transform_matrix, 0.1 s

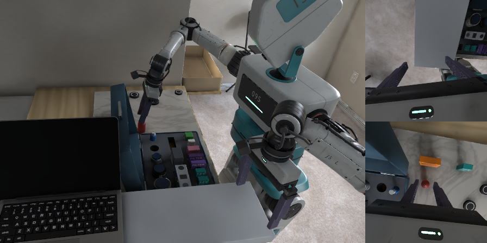R 434 -339 955, 25 -6 -97, -22 -98 0, 50. L 350 320 1147, 0 0 -100, 0 -100 0, 128. Base. Camera 770 664 1749, -38 -70 -61, -91 40 10
right matrix: 0.944 -0.217 0.250 0.434 -0.210 -0.976 -0.056 -0.339 0.256 0.001 -0.967 0.955; gripper: 0.050
left matrix: 1.000 0.000 0.000 0.350 0.000 -1.000 0.000 0.320 0.000 0.000 -1.000 1.147; gripper: 0.128
base: 0.000 0.000 0.000

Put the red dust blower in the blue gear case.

right matrix: 0.944 -0.216 0.251 0.434 -0.209 -0.976 -0.055 -0.339 0.257 0.000 -0.966 0.934
